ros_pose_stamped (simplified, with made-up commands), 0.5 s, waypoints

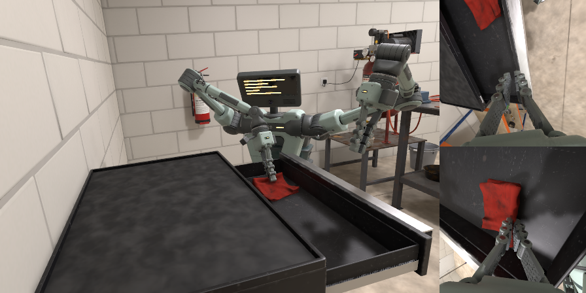R 446 118 884, 35 35 -87, -60 -62 -50, 4. L 549 401 1054, 24 -24 -94, -67 66 -34, 10. Camera 1367 451 1291, -83 -49 -28, -49 87 -7
right_pose: {position: {x: 0.4464, y: 0.1177, z: 0.8838}, orientation: {x: -0.895, y: 0.363, z: -0.099, w: 0.238}}
right_gripper: {position: 0.0037}
left_pose: {position: {x: 0.5492, y: 0.4011, z: 1.0543}, orientation: {x: -0.378, y: 0.909, z: -0.161, w: 0.067}}
left_gripper: {position: 0.0097}

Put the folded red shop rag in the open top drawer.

right_pose: {position: {x: 0.4451, y: 0.1162, z: 0.8798}, orientation: {x: -0.895, y: 0.363, z: -0.099, w: 0.238}}
right_gripper: {position: 0.0258}
left_pose: {position: {x: 0.5491, y: 0.4012, z: 1.0542}, orientation: {x: -0.378, y: 0.909, z: -0.160, w: 0.068}}
left_gripper: {position: 0.0091}
